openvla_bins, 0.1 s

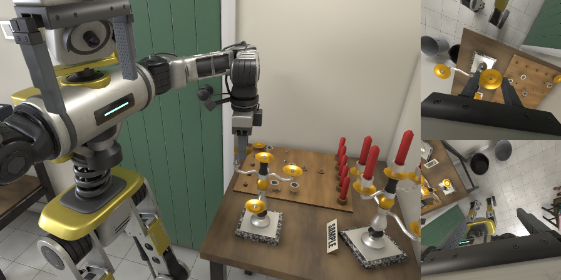R -139 -68 363, 3 87 50, -45 46 -76, 110. L 87 24 790, 4 87 50, 19 -49 85, 47. Base. Camera 648, -3 -87 -50

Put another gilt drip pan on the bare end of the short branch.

128 128 128 128 128 128 255 124 131 125 128 128 128 94 128 128 128
